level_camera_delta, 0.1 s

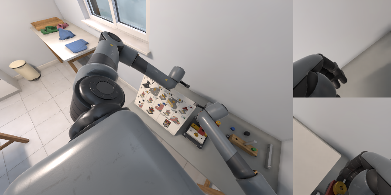R 388 608 298, 0 100 0, 68 1 73, 18, tips 14 30 123, 25 66 124, 6 63 123, -13 40 63. L 200 558 511, -17 98 9, -50 0 -86, 35, tips 16 -21 124, 26 -72 125, 6 -73 125, -13 -40 67. Base. Head 50 55. Camera 1535, 0 82 57, 100 0 0

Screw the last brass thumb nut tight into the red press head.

R500500502500509499487t501499500i500501500m500501500r500500502 L500501501500500500499t500500500i500500500m500500500r500500500 B500500500
